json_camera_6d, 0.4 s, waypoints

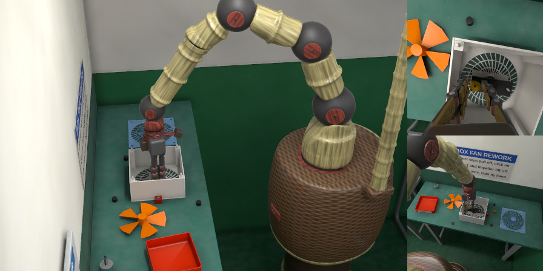R -158 139 2001, 0 81 58, -32 -55 77, 30. Base. Camera 1344, 0 -81 -59
{"arm": {"position": [-0.158, 0.139, 2.001], "rotation": [-0.947, 0.189, -0.261, -0.322, -0.551, 0.770], "gripper": 0.030}, "base": [0.000, 0.000, 0.000]}

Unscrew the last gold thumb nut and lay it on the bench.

{"arm": {"position": [-0.158, 0.139, 2.001], "rotation": [-0.826, -0.329, 0.457, 0.563, -0.483, 0.671], "gripper": 0.030}, "base": [0.000, 0.000, 0.000]}
